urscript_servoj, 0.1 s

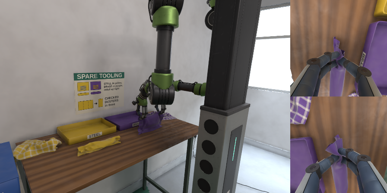R joints -14 -15 107 -11 -53 -163, 426 -154 958, 0 0 -100, -100 0 0, 0, tips 0 -6 146, 12 7 147, -12 8 148. L joints -35 -7 100 -25 -60 -139, 425 32 957, 0 0 -100, 100 0 0, 0, tips 0 6 146, 12 -6 147, -12 -6 147. Torso joints 839. Base. Camera -430 777 1344, 73 -66 -21, -66 -75 4
servoj([-0.2394, -0.2644, 1.8652, -0.1891, -0.9255, -2.8414]) # right
rq_move(255) # right
set_thumb([0.000, -0.006, 0.146]) # right
set_index([0.012, 0.007, 0.147]) # right
set_middle([-0.012, 0.008, 0.148]) # right
servoj([-0.6051, -0.1302, 1.7430, -0.4339, -1.0530, -2.4274]) # left
rq_move(255) # left
set_thumb([0.000, 0.006, 0.146]) # left
set_index([0.012, -0.006, 0.147]) # left
set_middle([-0.012, -0.006, 0.147]) # left
set_torso([0.839])
set_base([0.000, 0.000, 0.0000])

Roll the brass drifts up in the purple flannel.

servoj([-0.2531, -0.2993, 1.8202, -0.2128, -0.8493, -2.8026]) # right
set_thumb([0.000, 0.021, 0.129]) # right
set_index([0.012, -0.014, 0.136]) # right
set_middle([-0.012, -0.015, 0.135]) # right
servoj([-0.6344, -0.1616, 1.7003, -0.4696, -0.9986, -2.3577]) # left
set_thumb([0.000, -0.021, 0.130]) # left
set_index([0.012, 0.013, 0.136]) # left
set_middle([-0.012, 0.015, 0.136]) # left
set_base([0.000, 0.000, -0.0001])
